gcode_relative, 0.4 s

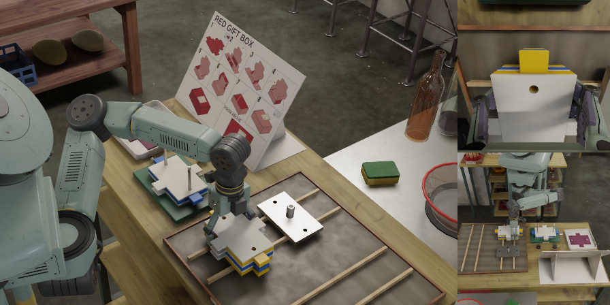R 598 76 37, 0 0 -100, 95 32 0, 89. Base. Camera 275 -860 1126, 24 72 -65, 95 -30 3

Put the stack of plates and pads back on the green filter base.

G91 G1 X0.0 Y0.7 Z46.6 A0.0 B0.0 C0.0 S69.6
